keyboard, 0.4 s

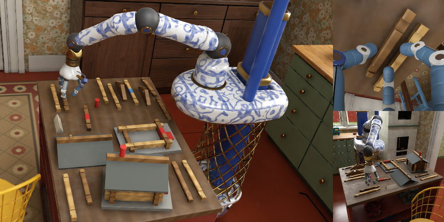R -271 1018 1488, -11 99 -4, -94 -11 -33, 38, tips 0 -27 146, 24 14 147, -23 14 147. Base. Camera 1077, 10 57 82, 99 -17 0

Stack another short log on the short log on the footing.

> a11 f9 w3
